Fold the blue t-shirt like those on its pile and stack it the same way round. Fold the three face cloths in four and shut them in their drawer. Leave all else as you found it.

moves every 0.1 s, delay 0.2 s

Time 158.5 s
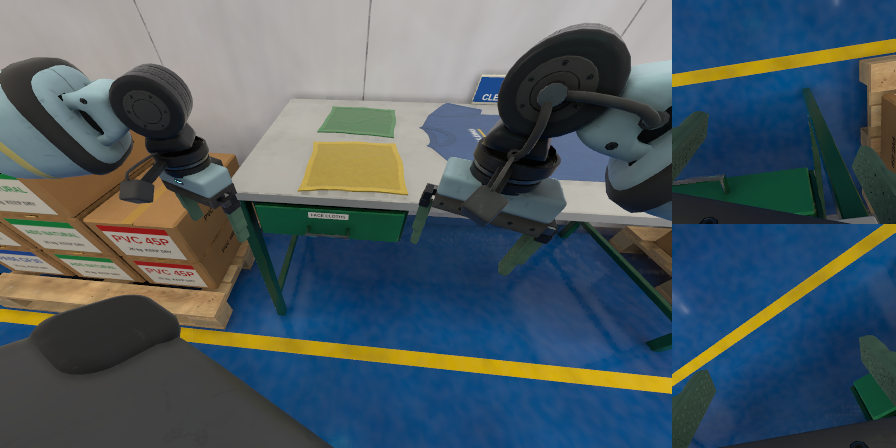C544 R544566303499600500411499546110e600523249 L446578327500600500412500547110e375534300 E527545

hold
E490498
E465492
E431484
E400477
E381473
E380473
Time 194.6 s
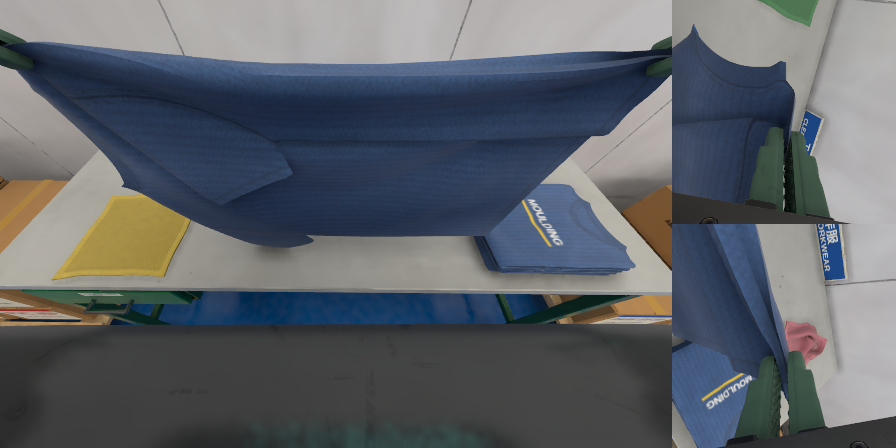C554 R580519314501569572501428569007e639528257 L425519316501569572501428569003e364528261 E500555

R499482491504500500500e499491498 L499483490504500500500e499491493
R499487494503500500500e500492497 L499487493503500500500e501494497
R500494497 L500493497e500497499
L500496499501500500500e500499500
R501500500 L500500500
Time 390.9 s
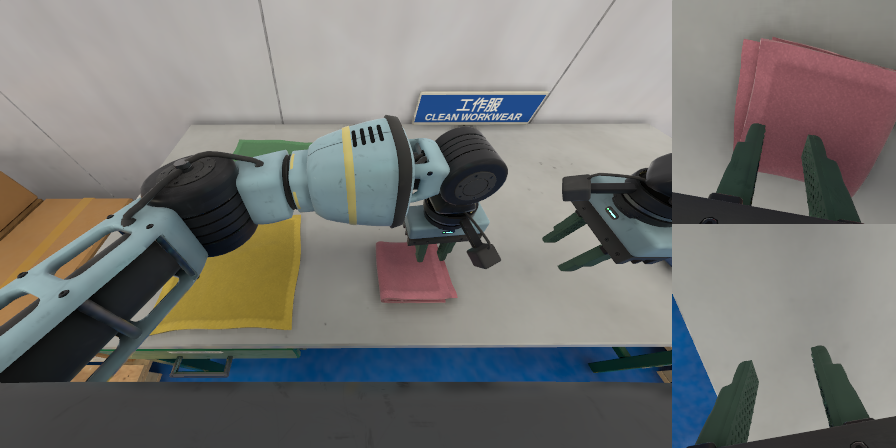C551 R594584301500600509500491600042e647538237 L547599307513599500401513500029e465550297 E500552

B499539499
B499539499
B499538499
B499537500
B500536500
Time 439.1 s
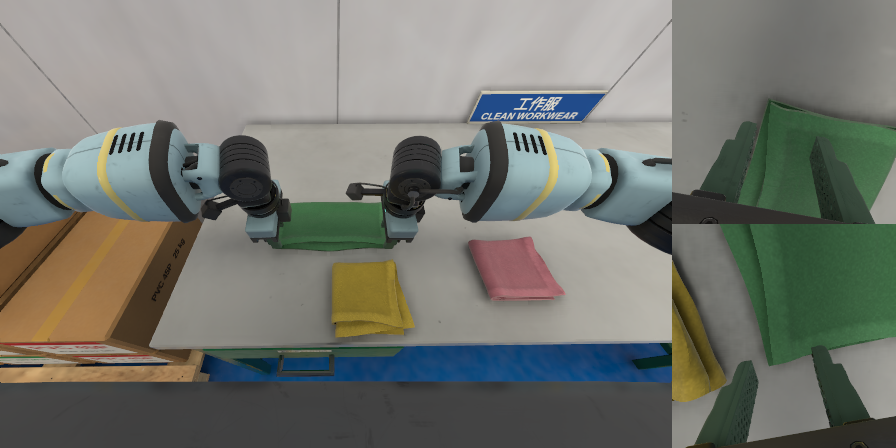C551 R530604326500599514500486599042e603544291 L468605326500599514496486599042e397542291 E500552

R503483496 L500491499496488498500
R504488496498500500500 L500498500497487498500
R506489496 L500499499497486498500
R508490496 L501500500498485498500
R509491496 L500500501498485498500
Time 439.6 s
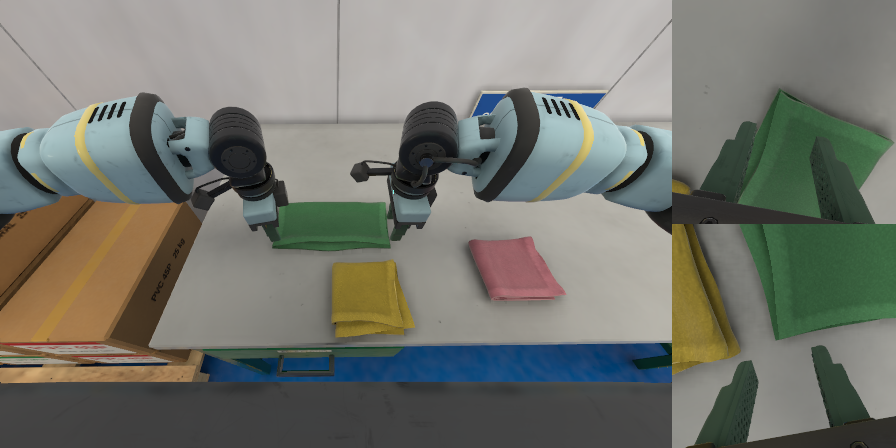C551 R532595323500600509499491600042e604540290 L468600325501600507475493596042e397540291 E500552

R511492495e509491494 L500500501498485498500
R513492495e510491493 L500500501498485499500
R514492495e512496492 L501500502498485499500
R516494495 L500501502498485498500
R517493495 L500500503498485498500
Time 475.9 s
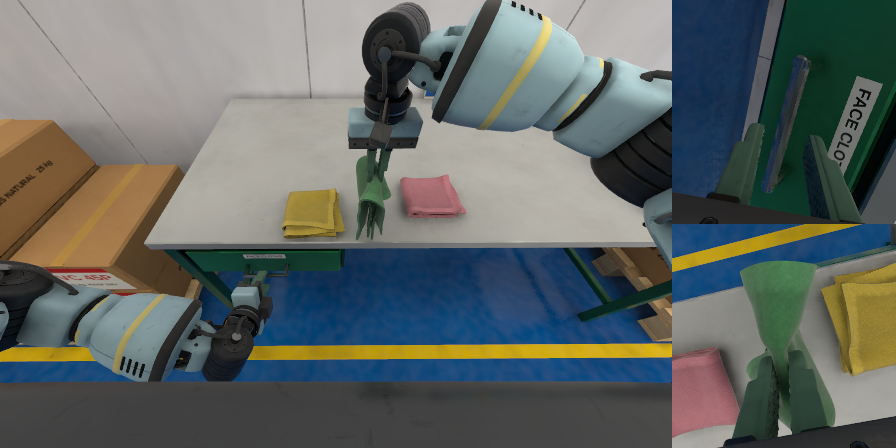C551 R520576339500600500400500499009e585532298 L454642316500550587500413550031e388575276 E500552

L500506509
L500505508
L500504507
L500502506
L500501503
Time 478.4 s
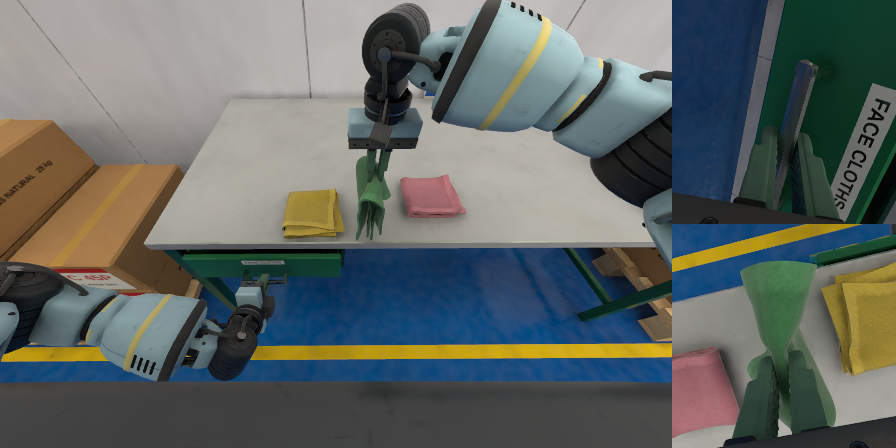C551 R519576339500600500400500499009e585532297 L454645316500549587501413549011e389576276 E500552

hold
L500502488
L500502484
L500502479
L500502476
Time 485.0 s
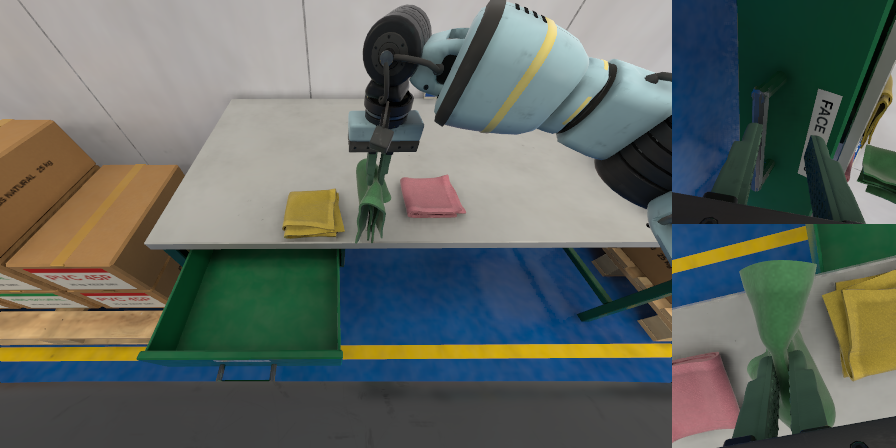C551 R519576336500600500400500499009e586532297 L446636256525536590511407534033e366582229 E500552

R500500487 L482465508512489498500e497494496
R499501486 L483468509513490497500
R500500486 L486473509512490497500
R500500486 L489479510511491498500e501504495
R500500486 L493485513507494499500
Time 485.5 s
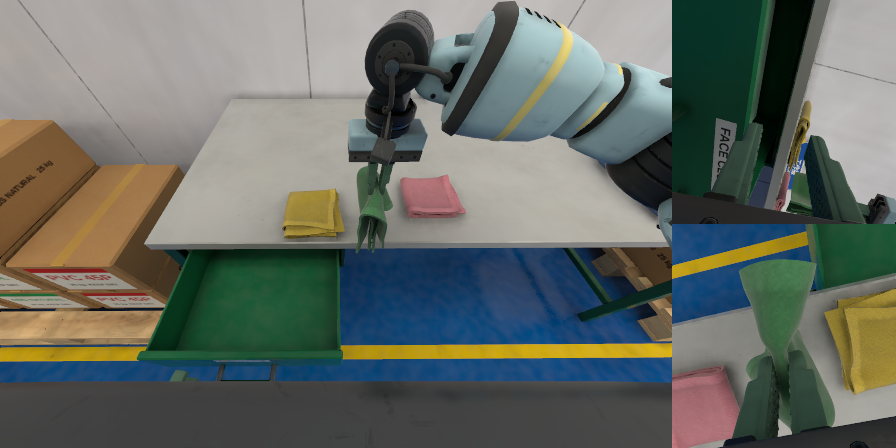C551 R519576330500600500400500499009e589532296 L436617260509514599503401514033e363578226 E500552

R500500485 L496490517
R500500483 L497493522
R500501481 L497495527499500500500
R500501479 L497495531
R500501479 L498495534499500500500
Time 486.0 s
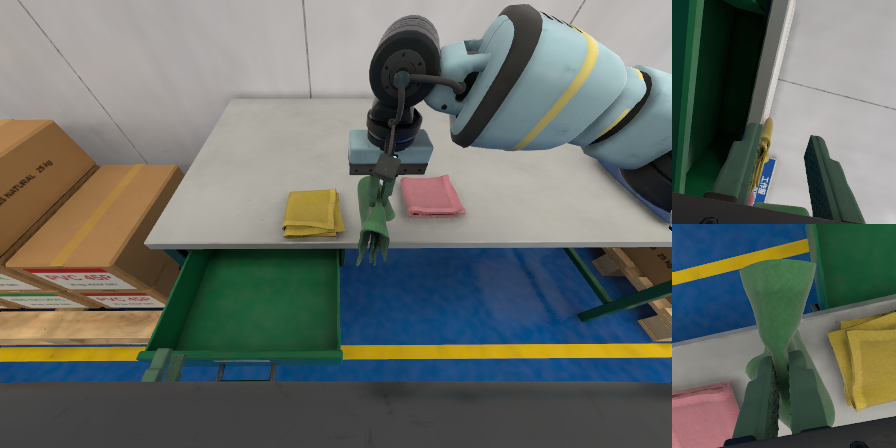C551 R519576321500600500400500499009e593532295 L432609270500504600500400504033e362575227 E500552

R500501479 L498496536
R500501480 L498496537499501500500
R500501482 L499496537
R500501484 L499496535499500500500e500494514
R500501487 L499495533
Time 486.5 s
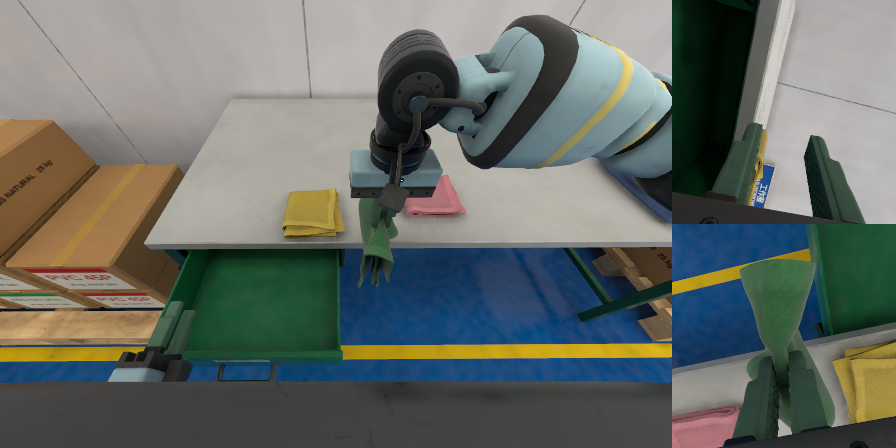C551 R519577310500600500400500499009e595532294 L431607288500505600500400505033e361571231 E500552

R500501490 L500495531498500501500
R500503492 L501495527493501503500
R500504494 L501495525489502505500
R500506495 L502494524487503507500
R500508496 L504494523487504507500
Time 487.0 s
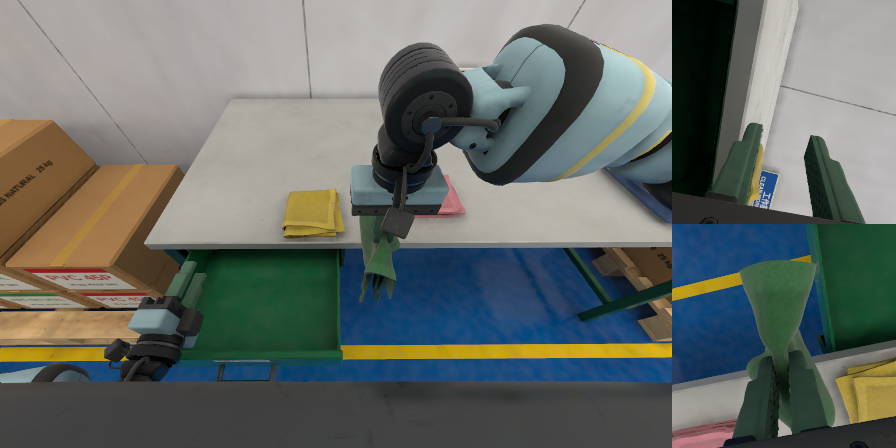C551 R519578304500600500400500499009e596533294 L431605305500510599502401510033e361568237 E500552

R500510497 L504495522486504507500
R500511496 L505494522486503507500
R500512496e500504500 L506492520486503507500
R500513497e500504500 L506493518486503508500
R500513498e501505500 L506494517485503507500e506489522
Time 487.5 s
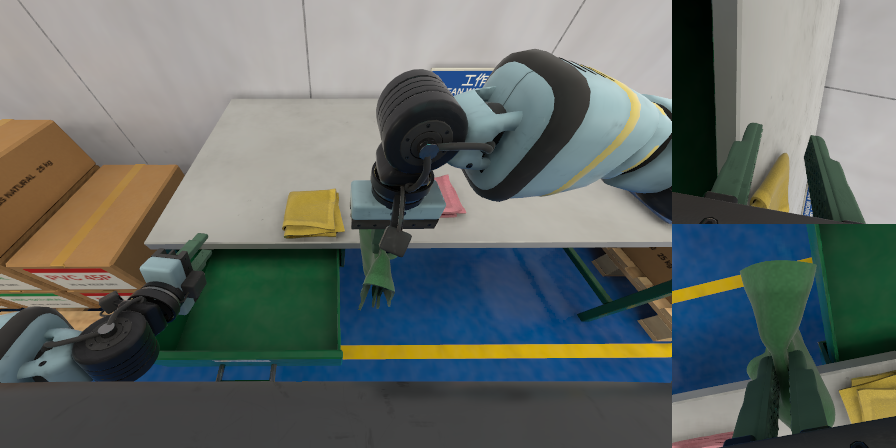C551 R519583301500600500400500499009e597535294 L433601319503537593517408536033e361561244 E500552

R500512498 L506495516485503507500
R501512499 L506496515486503507500
R500512499 L506497513486504507503
R499511500 L506498511488506506500
R499510500 L507498510489509506500
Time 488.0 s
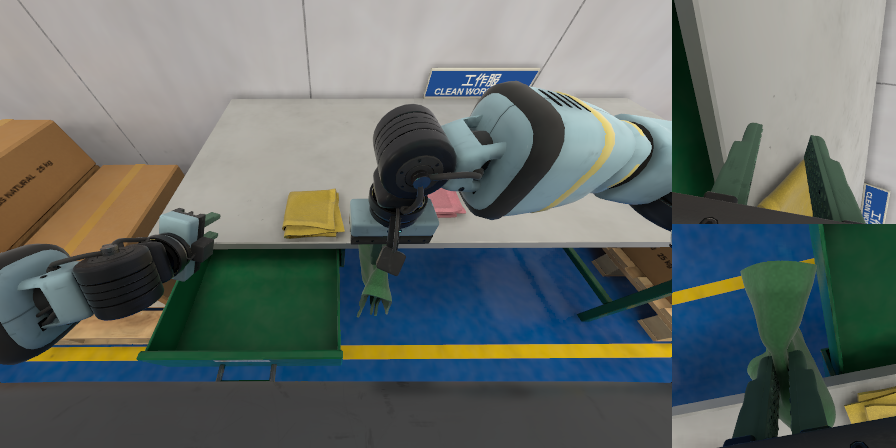C551 R519589300500600500400500499009e597538294 L436598328501558582530422555033e364557254 E500552

R500510499500501500500 L507498509490511505500
R500510500 L507498509490512504500
R500509500 L508498508490512504500
R500509500 L508498508490511505504
R500509500 L508498507490511505500
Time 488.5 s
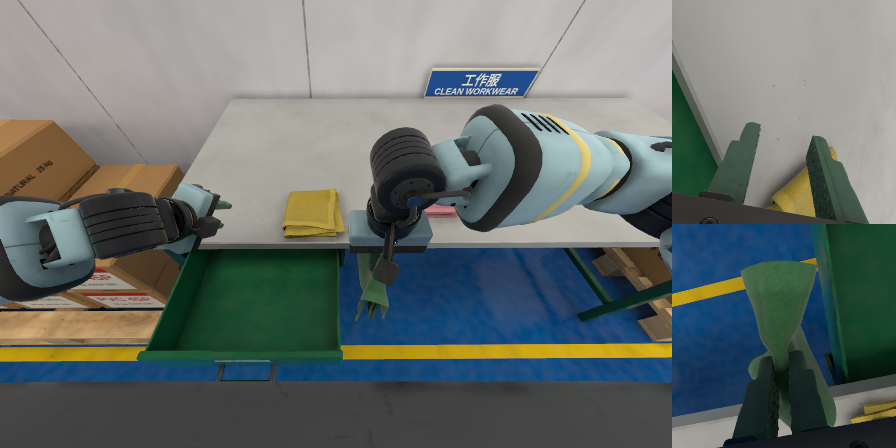C551 R519595300500600500400500500009e597541294 L439597333507574567548438563036e367553261 E500552

R500509500 L508498506490512504505
R499509500 L508498506490512504500
R499510500 L508499506490512504500
R500509500 L509500506491511505500
R500509500 L509499506491511505503e513492517
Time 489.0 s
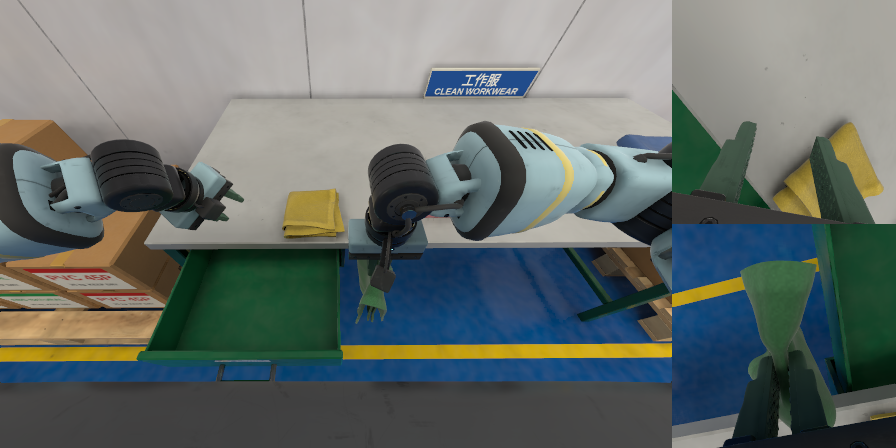C551 R519601300500600500400500500009e597545294 L444595338513587548567457560042e373549270 E500552

R499509500 L510500505490512505500
R499509500 L510500506490512504500
R499508500 L511500506492512503500
R500509500 L513500507494513501500
R500509500 L515500507495514500500
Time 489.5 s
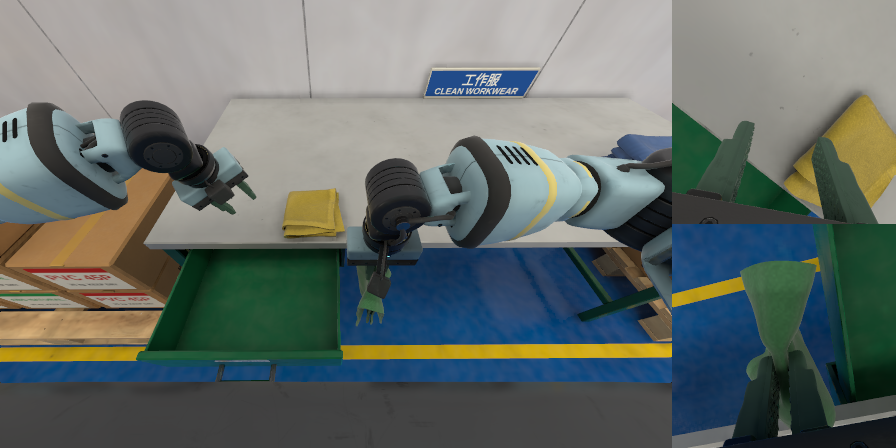C551 R519605300500600500400500500009e596547294 L449595340514594530581472551045e379546278 E500552

R499508500 L516501507496515499500
R499508500 L518502507496515498500
R499508500 L520503507496515498500
R499508500 L521503507497515499500
R499508500 L522502507497515499500
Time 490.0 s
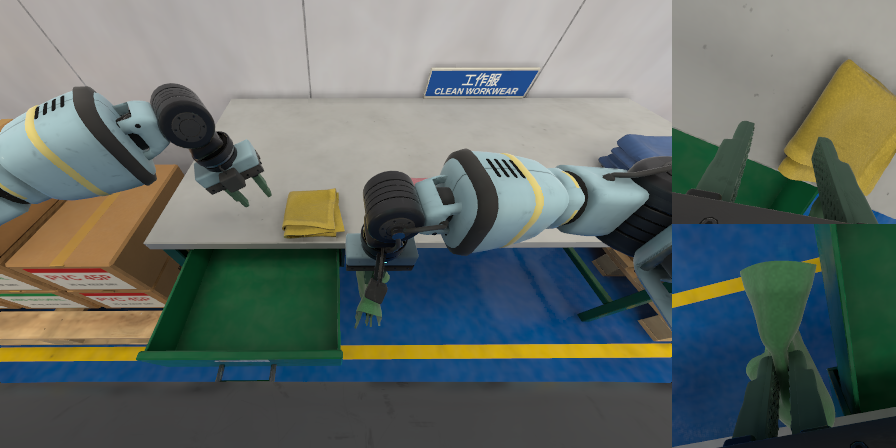C551 R518610300500600500400500500009e596550294 L457596344521597516592475530045e388546285 E500552

R499507499e499500500 L521502506497514498500e521499513
R500506500 L519503505497512498500
R499504500 L515502505498510499500
R499504500 L511503503498507500500
L506501502499504500500
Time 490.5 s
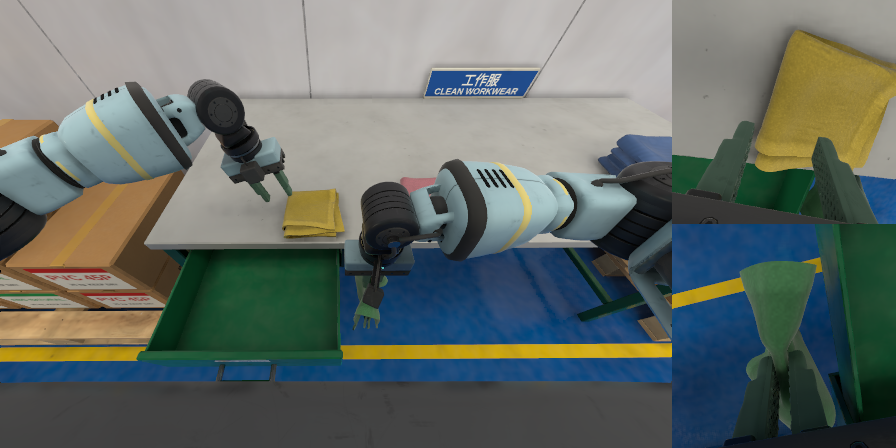C551 R518614301500600500400500500009e595551294 L469598348526596503596474505045e401548293 E500552

hold
R500500499
hold
hold
hold
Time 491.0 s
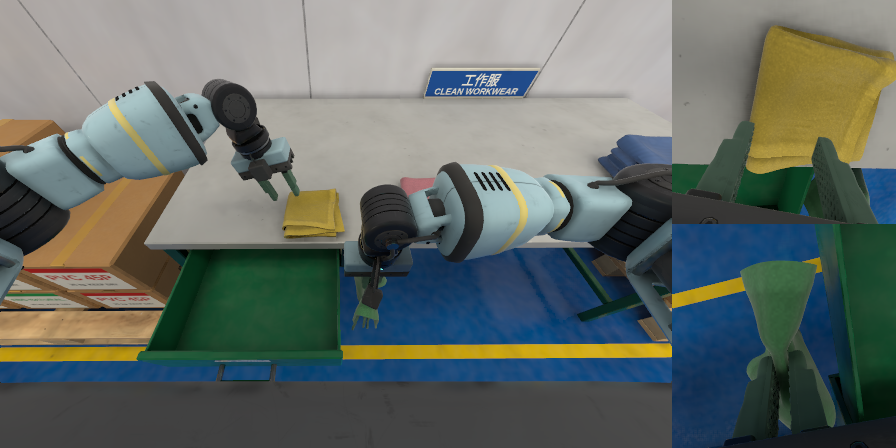C551 R518615300500600500400500500009e595552294 L471598348526596500596474500045e403548294 E500552

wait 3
R497500500
R493500500
R489500500500500499500
R487501500
R485502501500500499500
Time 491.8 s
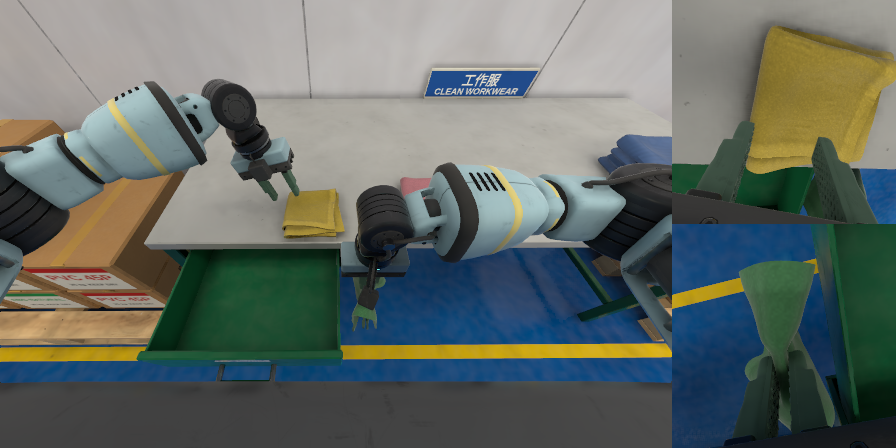C551 R516615300500600500400500500009e594552294 L471598348526596500596474500045e403548294 E500552

R485502500500500499500
R484502500500500499500
R483502500500499499500
R483502500500500499500
R484502500500500498500
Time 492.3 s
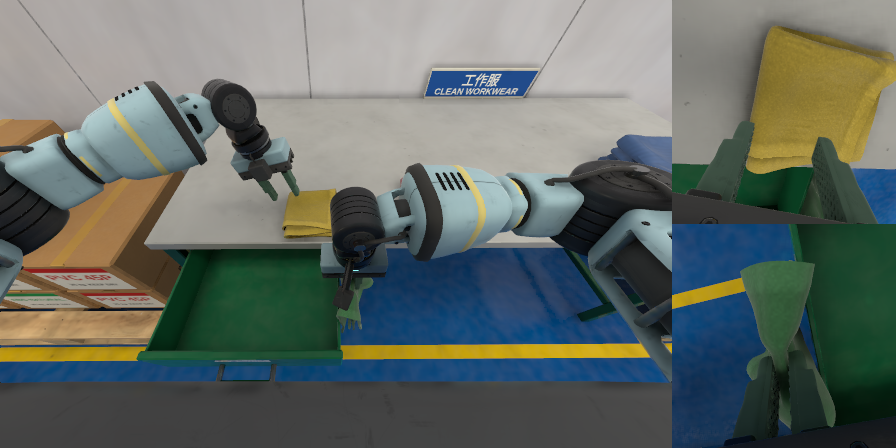C551 R508616300503600500400503500009e585553297 L471598348526597500597474500045e403548294 E500552

R484503500
R483503501501500498500
R483504501501500497500
R484504500500500497500
R484504500500500498500
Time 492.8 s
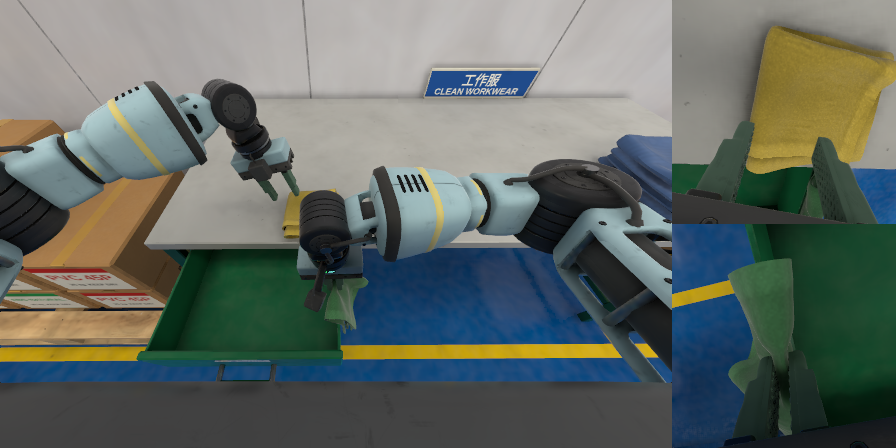C551 R499618300507600500400507500009e574554299 L471598348526597500597474500045e403548294 E500552

R484504500500500498500
R484505500500500497500
R485507500500500497500
R486508500500500498500
R487508500500500498500
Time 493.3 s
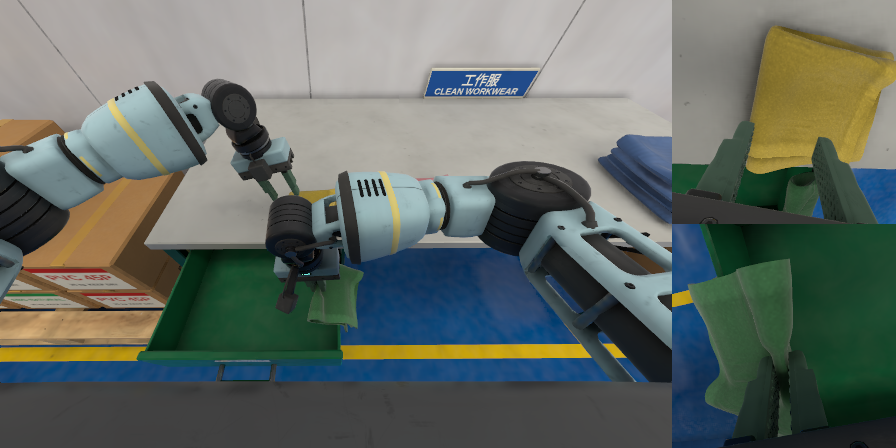C551 R490620300512599500401512500009e562555300 L471598348526597500597474500045e403548294 E500552

R487509500
R487511500501500499500
R488513500501500499500
R489514500500500499500
R490514499500499499500
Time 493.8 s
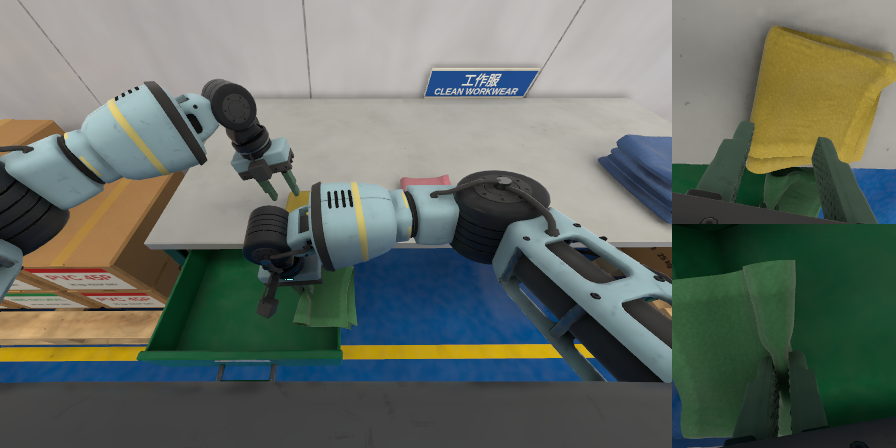C551 R483626300515599500401515500009e552558298 L471598348526597500597474500045e403548294 E500552

R491514500500499499500
R492515500500500499500
R492515500
R493514500
R494513500
